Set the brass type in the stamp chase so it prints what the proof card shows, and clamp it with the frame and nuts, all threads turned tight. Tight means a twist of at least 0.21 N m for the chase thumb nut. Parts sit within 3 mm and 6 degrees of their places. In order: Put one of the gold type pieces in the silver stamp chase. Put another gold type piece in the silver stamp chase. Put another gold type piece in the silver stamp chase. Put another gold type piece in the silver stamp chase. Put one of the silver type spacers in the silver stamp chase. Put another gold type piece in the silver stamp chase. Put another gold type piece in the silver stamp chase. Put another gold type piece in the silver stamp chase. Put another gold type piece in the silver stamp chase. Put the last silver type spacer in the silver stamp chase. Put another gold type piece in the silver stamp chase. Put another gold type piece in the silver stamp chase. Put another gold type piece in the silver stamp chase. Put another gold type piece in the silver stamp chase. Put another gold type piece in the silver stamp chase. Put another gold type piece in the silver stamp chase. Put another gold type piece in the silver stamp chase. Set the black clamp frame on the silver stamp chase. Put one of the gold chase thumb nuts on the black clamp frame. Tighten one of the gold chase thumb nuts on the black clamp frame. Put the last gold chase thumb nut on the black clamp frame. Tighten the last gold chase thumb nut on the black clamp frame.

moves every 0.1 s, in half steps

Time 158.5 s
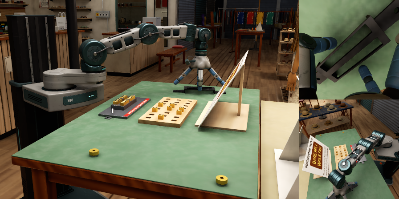C516 R564592645500600500512500599068t500456657i623500639m500543657r377500639e496524622

hold
Rt500505500m500495500
Rt500506500m500494500
Rt500506500m500494500
Rt500501500
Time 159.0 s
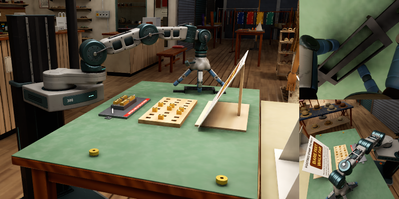C516 R564593645500600500512500599056t500462658i624500638m500538658r376500638e496524622

Rt500503498m500495498
Rt500506497i497500502m500490496r502500502
Rt500510497i493500506m500487495r507500506
hold
R500490500i493500505r507500506
R500472500i493500505m500487496r507500505
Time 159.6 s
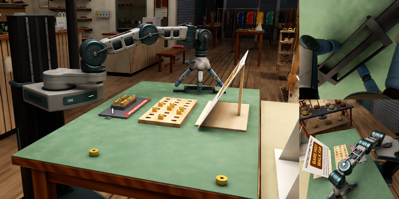C516 R564592645500600500512500599055t500463657i616500645m500537657r384500645e496524622

R499454499i493500505r507500505
R496444496i493500505r507500505
R485444489500494500500i493500505r507500505e487474485
R466456477500486500500i493500504r507500505
R447472460500478500500t500508498i493500504r504500502
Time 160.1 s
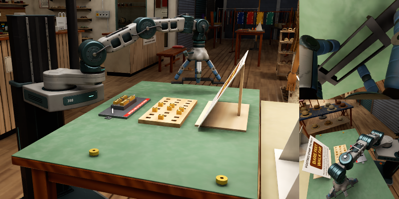C516 R559580642500600500505500600055t500463657i606500652m500537657r394500652e492517619

R428486445500472500500i493500504r500500499
R414496437501466501500i493500503r497500498
R406498430501460501500
R403498428500458503500
R402498429500458503500
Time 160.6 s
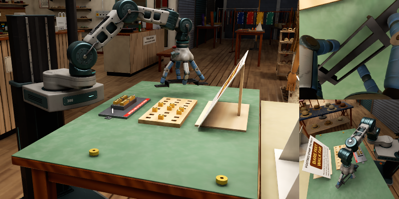C516 R536580625501600500472500596055t500463657i598500655m500537657r392500651e473499600

R403498428500460503500
R402498426500460503500
R402498426499460501500
R403498428499460501500
R403498428500460503500
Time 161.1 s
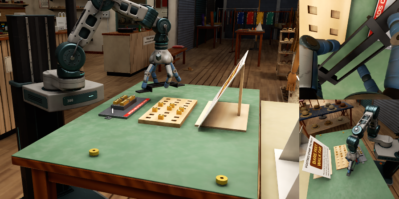C516 R510580606501600500439501579055t500463657i598500655m500537657r392500651e450487584

R403498428500458503500
R403498428499458501500
R403498428499460501500
R405498429500462503500
R409498430500462503500
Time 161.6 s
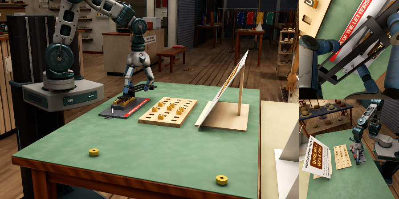C516 R485580587500600500414500551055t500463657i598500655m500537657r392500651e426480571

R420500440499466501500
R434504450500472500500
R453514465500480503500
R475526480500490503500
R491526492499496501500
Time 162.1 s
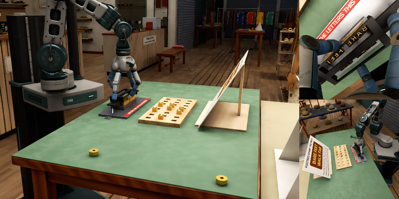C516 R472584577500600500406500533055t500463657i598500655m500537657r392500651e413478566

hold
R497502500500500500500
hold
hold
hold
R501502499500500497500
